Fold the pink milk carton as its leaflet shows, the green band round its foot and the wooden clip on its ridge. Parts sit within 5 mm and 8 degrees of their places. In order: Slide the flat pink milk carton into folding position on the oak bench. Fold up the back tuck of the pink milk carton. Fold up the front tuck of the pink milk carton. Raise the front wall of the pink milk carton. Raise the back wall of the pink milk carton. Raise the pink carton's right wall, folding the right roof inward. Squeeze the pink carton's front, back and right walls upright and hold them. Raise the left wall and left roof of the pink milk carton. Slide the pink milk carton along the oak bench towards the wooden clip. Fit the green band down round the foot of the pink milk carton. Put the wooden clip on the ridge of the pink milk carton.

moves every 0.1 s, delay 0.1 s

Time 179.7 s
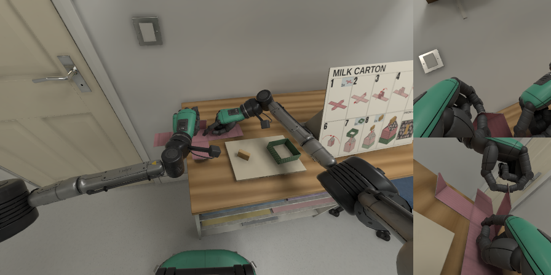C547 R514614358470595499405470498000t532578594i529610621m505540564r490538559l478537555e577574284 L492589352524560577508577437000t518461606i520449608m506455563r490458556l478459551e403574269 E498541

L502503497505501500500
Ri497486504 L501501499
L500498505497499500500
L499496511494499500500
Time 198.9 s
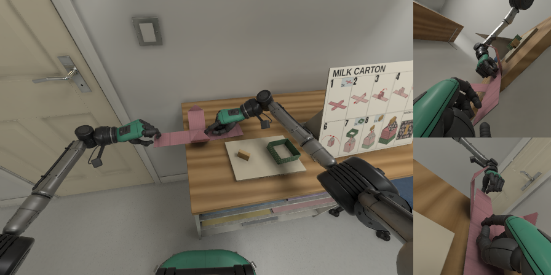C547 R514614358470595499405470499000t532578594i529610621m505540564r490538559l478537555e577574284 L450611350558574534424564490014t517473607i518433608m506456574r490460566l479461559e402585252 E498541

L508502501
L503501501
hold
Lt500497500i500503500
Lt500495500i500505500
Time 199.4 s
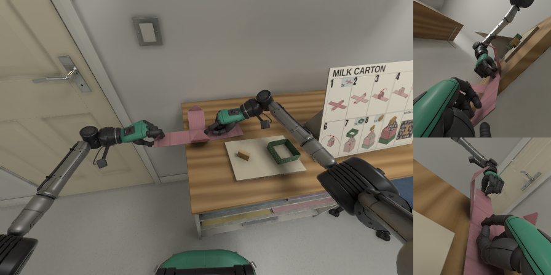C547 R514614358470595499405470499000t532578594i529610621m505540564r490538559l478537555e577574284 L452611350558574534424564490014t517473607i518433608m506456574r490460566l479461559e403586252 E498541

Ri498489503 Li500505500
Li500505500
Li501505500
Ri499489503 Lt500498500i501505500
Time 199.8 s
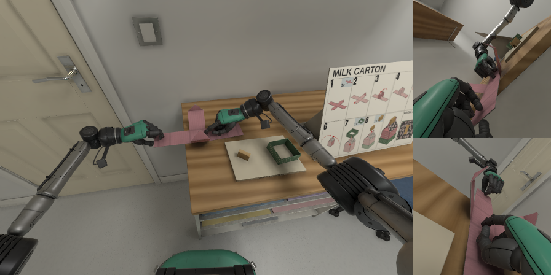C547 R514614358470595499405470499000t532578594i529610621m505540564r490538559l478537555e577574284 L452611350558574534424564490006t517468607i518439608m506456574r490460566l479461559e403586252 E498541

Lt500501499i500501499
Lt500498498i500503498r500500499
Lt501494496i501506496m500500497r500500497l500500497
Ri498488504 Lt501492496i501508496
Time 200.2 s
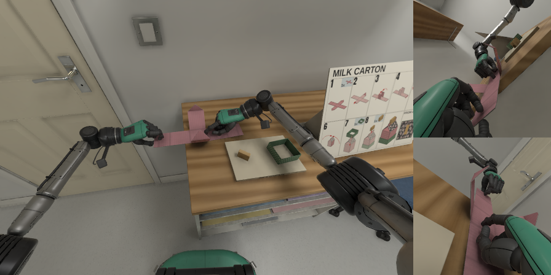C547 R514614358470595499405470499000t532578594i529610621m505540564r490538559l478537555e576574284 L452611350558574534424564490004t517468606i518441607m506456574r490460565l479461559e403586252 E498541

Li501506497m500500497r500500497
Lt501494498i501506499m500500497r500500497l501499498
Lt501495499m500500497l501499498
L500499501t501495499i501505499m500500497r500500497l501499498
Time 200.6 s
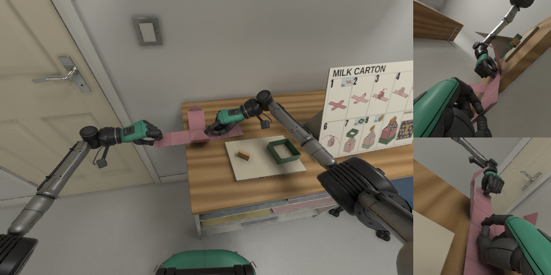C547 R514614358470595499405470499000t532578594i529610621m505540564r490538559l478537555e576574284 L452611350558574534424564490000t518462604i519447606m507456569r490460561l479460555e403586252 E498541

L500498501t501494498i501506498m500500497l500500498
L500497501t501493498m500500497r500499497l500500498
L500496501500499500500i501507497m500500497l500500498
L500496501t501493497l500499498
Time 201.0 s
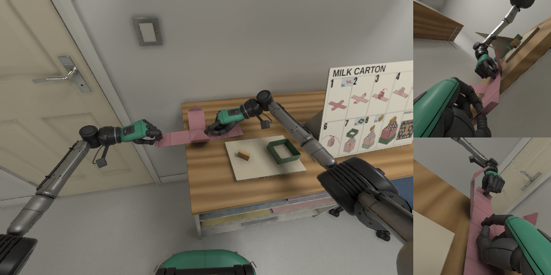C547 R514614358470595499405470499000t532578594i529610621m505540564r490538559l478537555e577574284 L452610350558574534424564489000t518461605i520448607m507456565r490460558l479459553e402586252 E498541

Ri499489504 L501497501i501508496m500499498r500499499
L501497501t501492497
L501496501t501492496r499499499
L502495501
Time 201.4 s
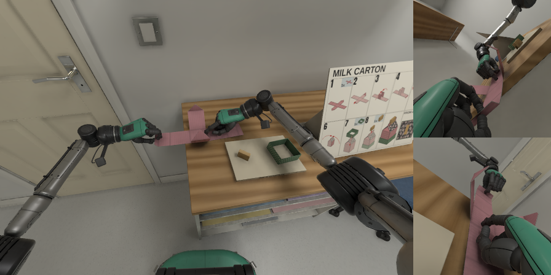C547 R514614358470595499405470499000t532578594i529610622m505540564r490538559l478537555e577574284 L452608350558574534424564489000t518461606i520449607m507455563r490459557l478459551e402585252 E498541

L504492502499501501500
Ri499489503 L507487502497502503500r500498499
L511483503495503506500
L517480504492505509500
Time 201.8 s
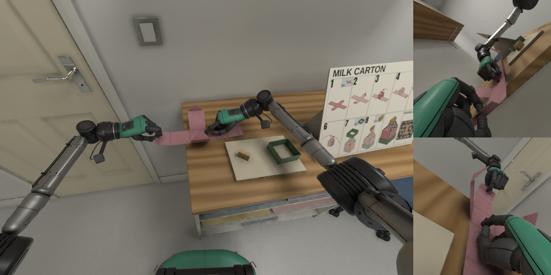C547 R515614358470595499405470499000t532578594i529609622m505540564r490538559l478537555e577574284 L454604350556577531422562489000t518461605i520449607m507455563r490457556l478459551e401583254 E498541

Ri498490503 L522479504491505511500
L527478505491505508500
L531479506493504503500
L533483506494504496500e514496521
